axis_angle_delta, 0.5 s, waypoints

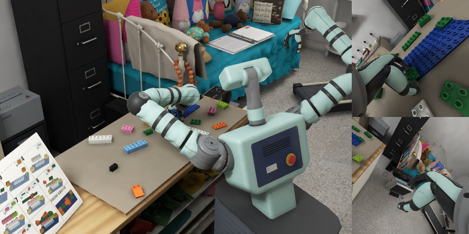R 392 -430 298, 0 0 -100, 100 0 0, 50, tips 13 8 104, 20 70 105, 5 71 105. L 539 106 19, 1 -7 -100, -94 -35 2, 16, tips 14 -20 91, 14 -60 91, 5 -37 53. Base. Camera -896 1015 1092, 72 -46 -53, -54 -84 -1

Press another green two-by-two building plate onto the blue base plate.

right position: 0.0 0.0 0.0; rotation: -0.20 -0.97 -0.13 0.1; gripper: 5.0; thumb: 0.0 0.0 0.0; index: 0.0 0.0 0.0; middle: 0.0 0.1 0.0
left position: 0.0 0.0 1.4; rotation: 0.14 0.59 -0.79 0.7; gripper: 2.3; thumb: -0.1 0.6 0.0; index: 0.0 -0.4 0.0; middle: 0.0 0.1 0.2
base: 0.0 0.0 -0.1
